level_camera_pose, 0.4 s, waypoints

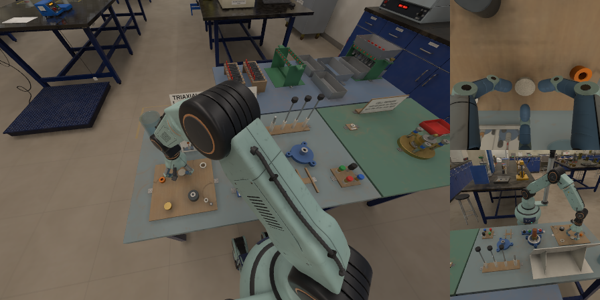R -213 663 334, -1 100 0, -94 -1 35, 47, tips 0 -31 133, 27 16 133, -27 16 133. Base. Camera 683, 0 82 57, 100 0 0
R447666333499600500406499535047t500500500i500500500m500500500 B500500500

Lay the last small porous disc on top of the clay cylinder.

R447671334500600500406500535048t500499500
